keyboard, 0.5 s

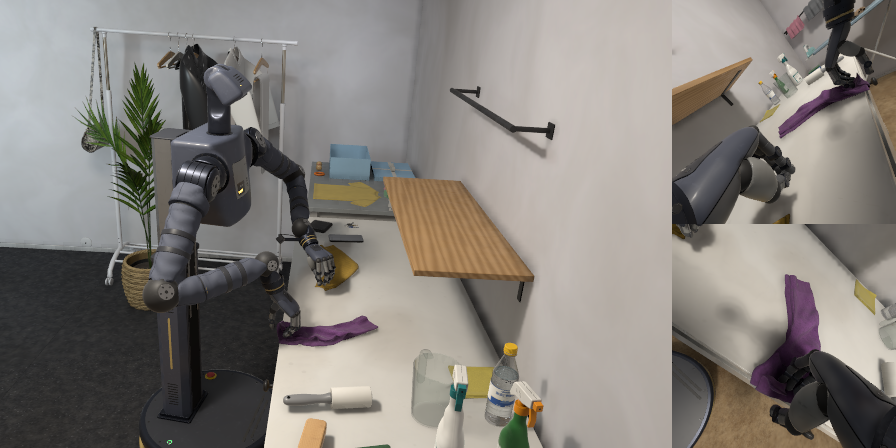R -115 910 1508, -29 96 -1, 96 29 0, 30, tips 15 26 124, 21 72 125, 4 70 124, -12 68 122, -28 70 109. L 1 884 1781, 21 92 -33, -50 39 77, 0, tips 11 -42 121, 22 -48 125, 3 -51 126, -13 -51 122, -27 -53 109. Base. Camera 1042, 2 35 94, 100 -6 0

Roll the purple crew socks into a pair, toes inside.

R> a17 r2 w3 z28 thumb 0 -8 0 index 0 10 0 middle 0 13 -1 ring 0 9 0 little 0 9 0
